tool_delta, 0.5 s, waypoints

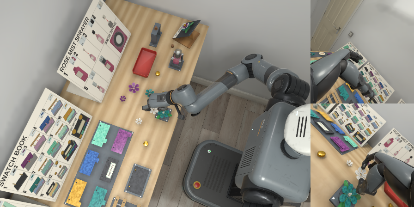R 4 1277 389, -14 99 0, -99 -14 8, 17, tips 17 24 108, 26 69 109, 6 44 69, -13 41 61. L -54 940 -94, -60 20 78, 80 2 61, 96, tips 17 13 122, 29 -106 123, 6 -107 125, -18 -107 121. Camera 1346, 1 95 31, 100 -1 0

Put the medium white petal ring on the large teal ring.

R496450513515501491498t501502499i500499500m500500500r500500500 L500500500500500500500
